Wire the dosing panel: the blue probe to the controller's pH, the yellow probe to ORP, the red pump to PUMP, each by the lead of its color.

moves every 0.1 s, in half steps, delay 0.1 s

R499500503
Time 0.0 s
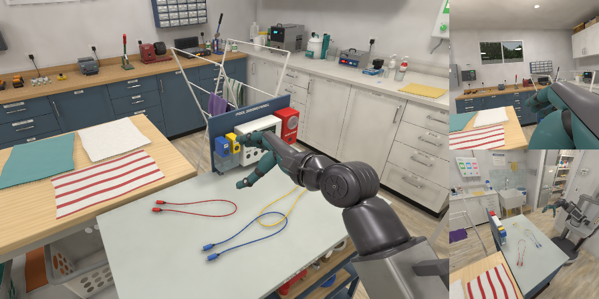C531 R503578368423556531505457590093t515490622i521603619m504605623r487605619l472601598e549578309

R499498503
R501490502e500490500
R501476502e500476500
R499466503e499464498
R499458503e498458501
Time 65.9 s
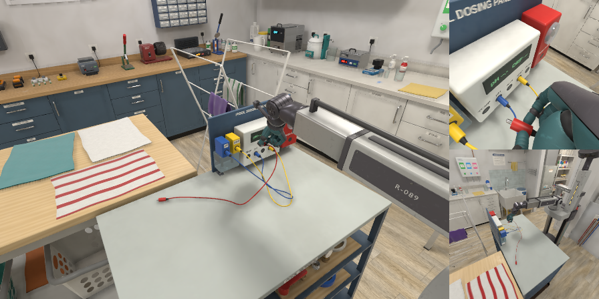C531 R533632471451587503565534568000t518536604i519559604m507532570r492529563l483531556e553582426

R589512561495516503500t501510494
R585524563496516505500t501509494i503489493l501500501
R573540562496514505500
R560560561496514505500
R537574552497512502500t501512492i495488492
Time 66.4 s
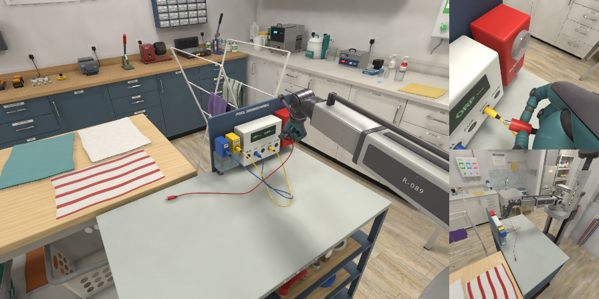C531 R556637488448585506572540556000t518535604i526558603m507532570r492529564l483531556e572585442

R515582541498508501500t503515490i495487491
R500576529t504517489i496485490
R494562521t505518487i500482487
R493538512t505520485i504480485
R496516505t504522484i504479484
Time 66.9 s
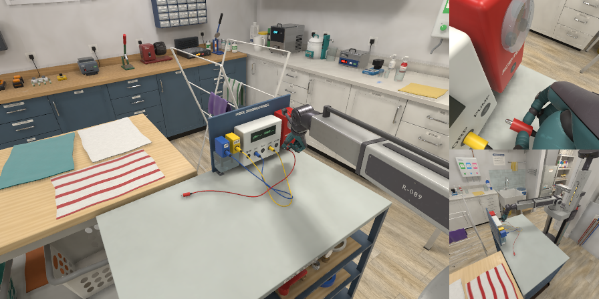C531 R560657498446584508574543551000t518536605i520559604m507532570r492529564l483531556e575602452

Rt503520485i504482486
Rt501516489i503486490m500500499r500500498l501500500
Rt501511493i502490494l501500499
R500500500t501510493l501500500
Ri502490494r500500499
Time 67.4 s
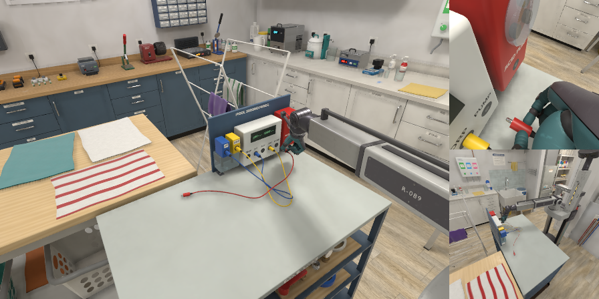C531 R560659499446584508575543551000t519536605i519559603m507532569r492528563l483531555e574604453

R500500500
hold
hold
R493500512497502499500
R486500522
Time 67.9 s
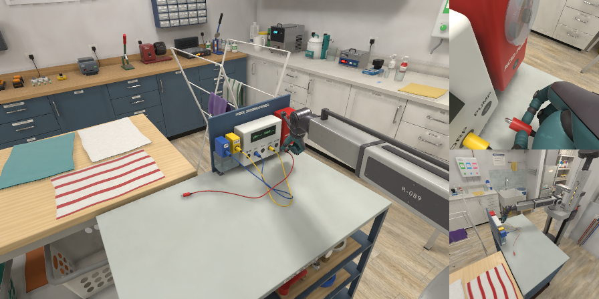C531 R560659498446584508575543551000t519536604i521559604m507532569r492528563l483531555e574604453

R485500524
R487500520499500498500
R489500517
R493500514
R493500512
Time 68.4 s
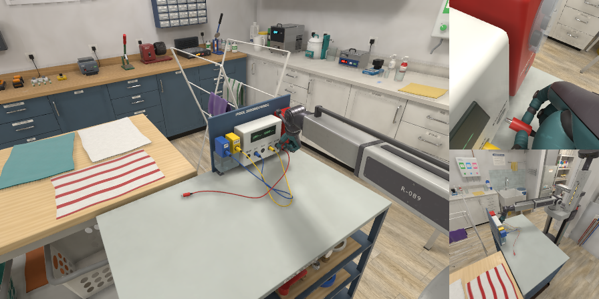C531 R556659504447585507575543550000t519536604i521559604m507532569r492528563l483531555e570603459

R493500512
R496500508
Ri500488492m500500501l500500502
Rt502513492i501486491
Rt503515490i501484489
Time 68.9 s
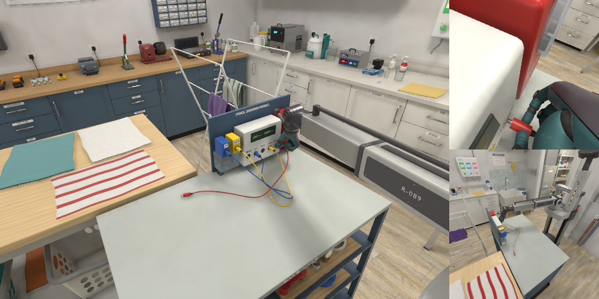C531 R555659506447585507576543550000t519536604i522559604m507532569r492528563l483531555e570604461

R495500503500500500500t503518488i501482487l501500501
Rt503520486i504482486
Rt503522484i505481485
R494500506
R491500508
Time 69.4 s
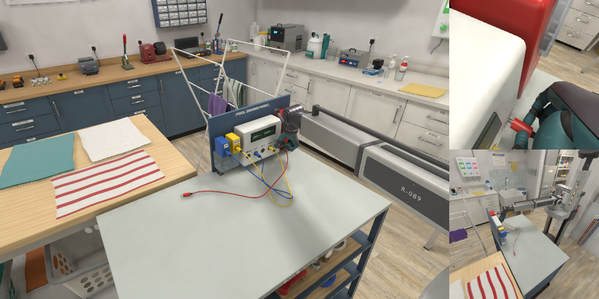C531 R555659506447585507576543550000t519536604i519558603m507532570r492528563l483531556e569604461

R491502511
R489502512
R487502513
R487502513
R493504507
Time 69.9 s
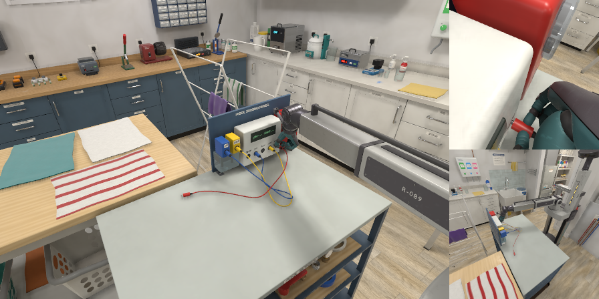C531 R554658507447585508576543550000t518536604i519558603m507532570r492528563l483531556e568603462

R498502501
R501502497
R504502495
hold
hold
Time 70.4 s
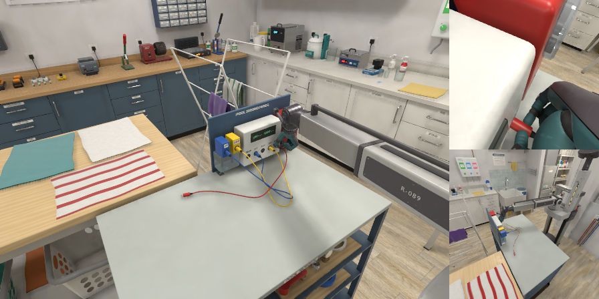C531 R554659507447585508575543550000t519536605i519558603m507532570r492528563l483531556e569603462

Rt503521486i504483488
R500502500t501510494i502492495r500501500
Rt500499500i500501500r500500501l500500501
R499500503r500500499l500500499
Rr500500499l500500499
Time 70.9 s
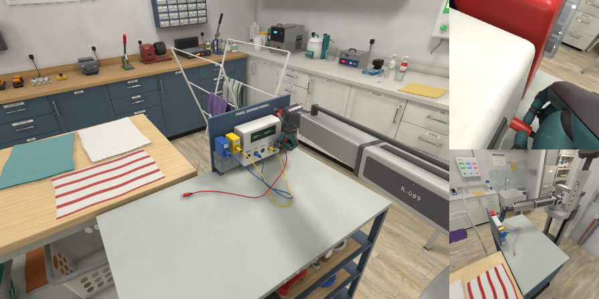C531 R554659507447585507575543550000t519535605i520560603m507532570r492529564l483531556e569603462

Rt500499500i499500500r500500499
Rt500498499i499501500
Rt500495499i499504501m500500503r500500502l500500502
Rt499495499i499505501r499500503l500500508
Rt499498500m500502510r499501509l500500510
R504492495i500501501m500502507r499501507l500500506
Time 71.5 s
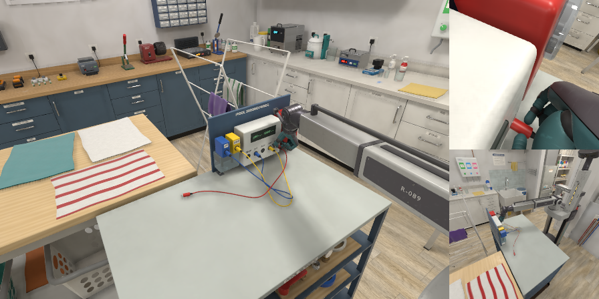C531 R554659507447585507576543550003t519530604i518563604m507532572r492529565l482531558e569603462

R511480483t499501500m500501505l500501507
R519464471m500501506r500501503l500501506
R524450460i500501500r500501503l500502506
R521436448502496499500t500499500m499501505r500501503l501501502
R514428438502488496500m499501503r500501503l501501502
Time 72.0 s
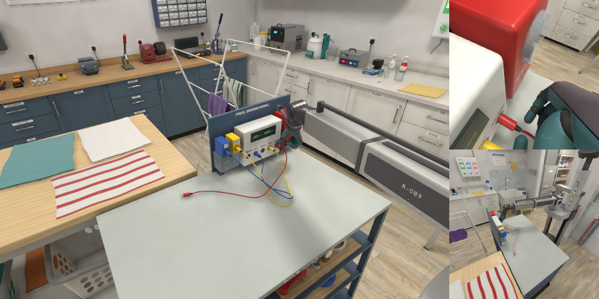C531 R558651501447585507576543550004t518530604i518565605m507534583r492530575l481531568e572597456

R494428430504480495500m500501502
R467438428506474494500m500502502
R439454433506470494500
R419470443506470494500
R407484454507472493500
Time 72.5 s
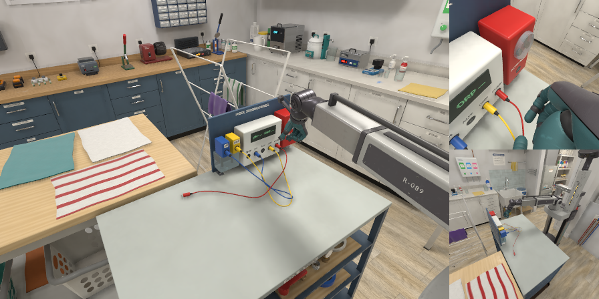C531 R552634482451587502566536566007t518529604i518566605m506536586r492531578l482532570e569583437

R400492461508472494500
R398498462508470497500
R399500464508470497500
R399500464508472497500
R397500465511472498500
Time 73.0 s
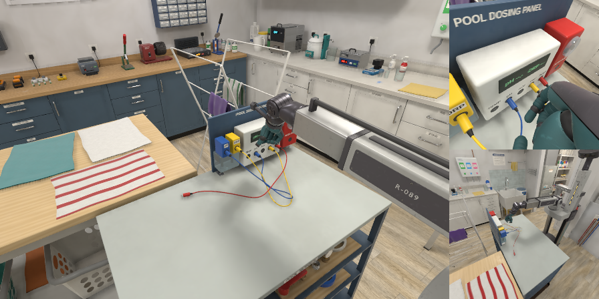C531 R525632470456590496548527584007t518529604i518566605m506536587r492531578l482532570e550582425

R397500465510472501500
R399500464510472501500
R399500464510470501500
R399502464510470501500
R400508465510472501500
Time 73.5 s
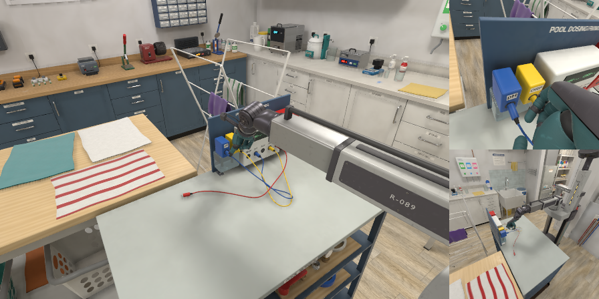C531 R497632460460591493523517596007t518529604i518566605m506536587r492531578l482532570e530584416

R401518467508472502500
R406534474509472503500
R414552478509472503500
R425570485509472503500
R441584494511472505500
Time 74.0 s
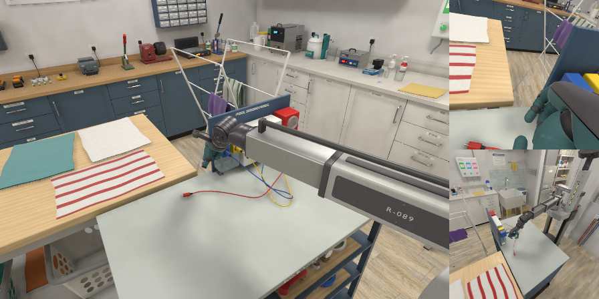C531 R470639451462592491497508600007t518529604i518566605m506536587r492531578l482532570e512592411

R458592502508474504500
R474592508505480504500
R485582510503488505500
R491568508
R497544507
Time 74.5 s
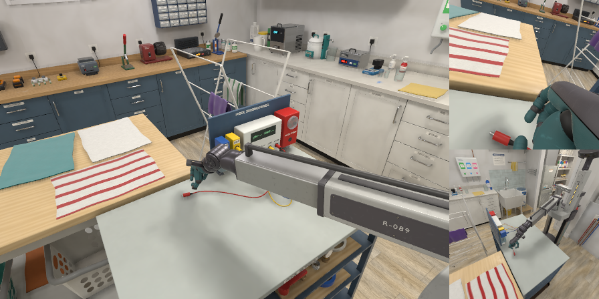C531 R458663451461592489476501597007t518529604i518566605m506536587r492531578l482532570e506614413

hold
hold
hold
R501500502
hold
hold
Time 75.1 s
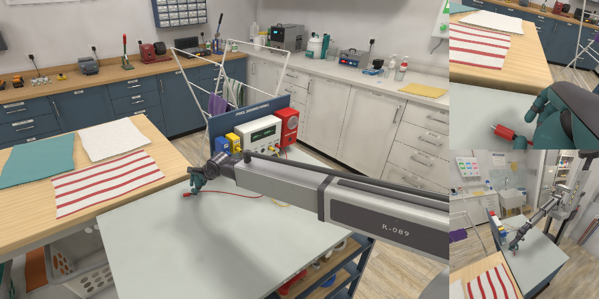C531 R458668451461591489476501597007t518529604i518566605m506536587r492531578l482532570e506619414

R502500503
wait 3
R494504499
R481512496500498500500
R475520495500496500500
R481522496500496500500
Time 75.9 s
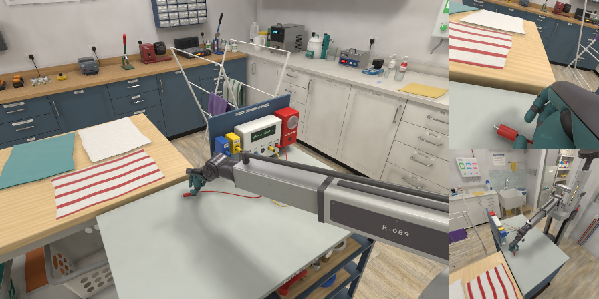C531 R456670451461591489475501597007t518529604i518566605m506536587r492531578l482532570e504620414

R491520497
R497520499
R500516500
R501510502
R501506502
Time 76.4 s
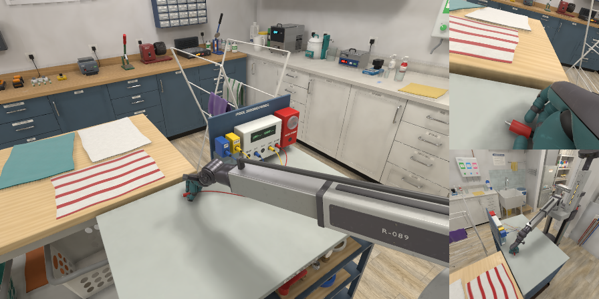C531 R453675450461591488474501596007t518529604i518566605m506536587r492531578l482532570e501625413

R501506502t500501500
Rt500504500i500497500
Rt500505500i500496500
Ri500496500
R503506501i500496500
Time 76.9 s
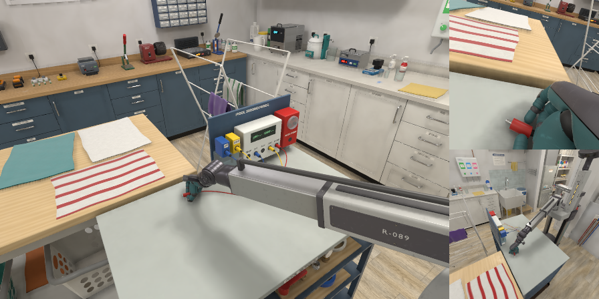C531 R453676450461591489474501596003t518532604i518563604m506536587r492531578l482532570e501626413

Rt499502500i500496500
Rt500502498i501496498m500500499
Rt500511494i502488493m500498496r500499496l501499497
Rt501519488i504482487m500498496
R501504502t502522487i505479485m500498496r500499496l502499496
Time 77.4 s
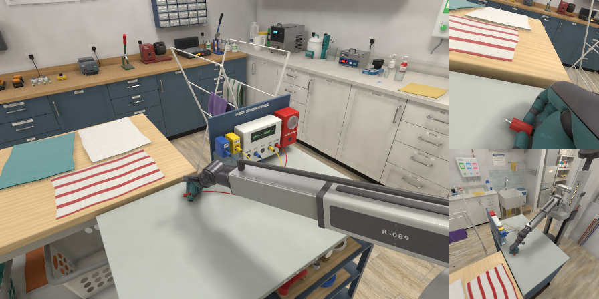C531 R453676450461591489474501596000t519534603i519559603m506536585r492531577l482532570e501626413

Rt502522486i505480485m500498496r500499496l502500496
Rm500498496r500499496l502500496
Rm500499496r500499496l501499496
R501500502t502522485m500499496r500499496l501499496
R503492498m500499496r500499496l500499496
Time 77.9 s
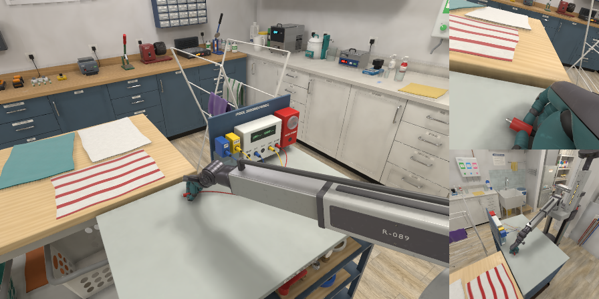C531 R453676450461591489474501596000t519535604i519558603m506533579r492529571l483531563e501626413

R506480491m500499496r500499496
R512458482t501518488i504483488m500499496r500499496l500500498
R518440476500502500500t501513492i503487492m500499496r500500496l501500497
R524426467500508500500t500510494i502490494m500500496r500500496l501501498
R528414462499514498500t501511493i503488493
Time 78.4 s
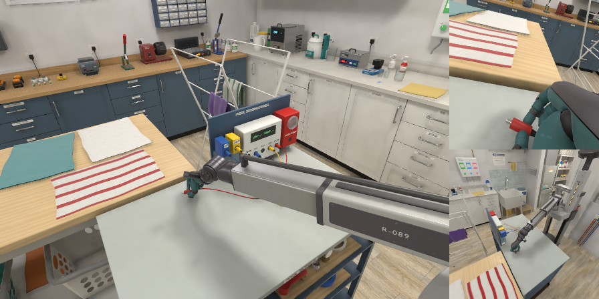C531 R455668446461591489474501597000t518536604i519559604m507532573r492528566l483530558e504619409

R535408462499518498500t501513491i503486490l500501500
R541406468497520499500t501515489i504484488m500501499r499501498
R555410478497522499500t501518488i504482486
R570418494498524497500t502520487i505480485
R583434512498524497500t502522485i505479483
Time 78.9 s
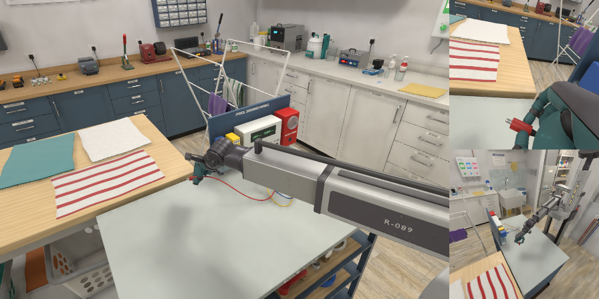C531 R465643437460591495491502600000t518536604i519559604m507532570r492529564l483531556e511597397

R591452529497522499500
R595472542497522499500
R596486554499524498500
R596494558499524498500
R595498560497524499500
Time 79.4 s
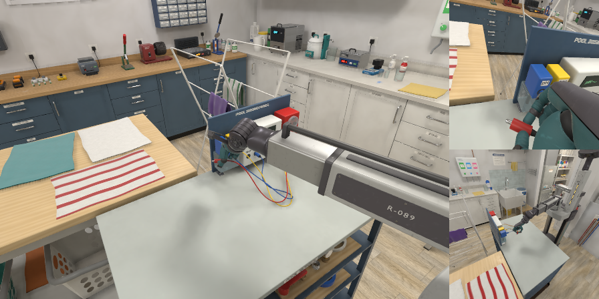C531 R490632445460592502513504599000t518536604i519558603m507533570r492529563l483531556e528587398

R593500561496524498500
R594502562498524497500
R593502561499522498500
R595500560499522498500
R595500560499524498500
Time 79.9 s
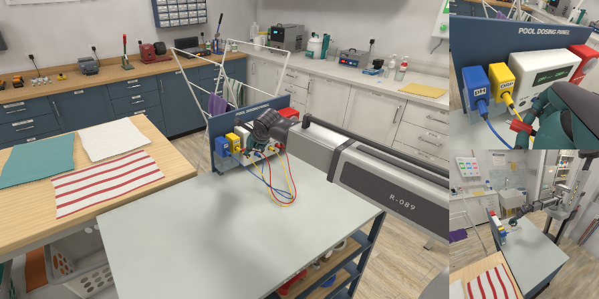C531 R515632461462592508534506594000t518536604i519558603m507533570r492529563l483531556e544586409

R593500561497524499500
R590500560497524499500
R592500559499524498500
R592500559499524498500
R592500559500524500500
